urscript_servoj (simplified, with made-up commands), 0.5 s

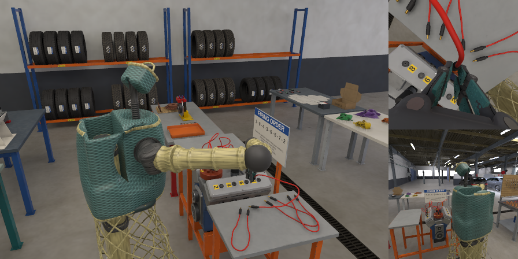R joints 110 51 60 115 -86 -66 136, 684 -214 205, 8 7 -99, -96 -25 -9, 15. Torso joints 827. Base. Camera -282 -1453 1128, 39 84 -37, 90 -43 -1
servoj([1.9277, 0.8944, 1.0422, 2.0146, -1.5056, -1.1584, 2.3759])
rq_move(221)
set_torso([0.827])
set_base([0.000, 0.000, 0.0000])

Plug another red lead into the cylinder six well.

servoj([1.8591, 0.6292, 1.0877, 1.7828, -1.4037, -1.1672, 2.6740])
rq_move(253)
set_base([0.000, 0.000, 0.0001])
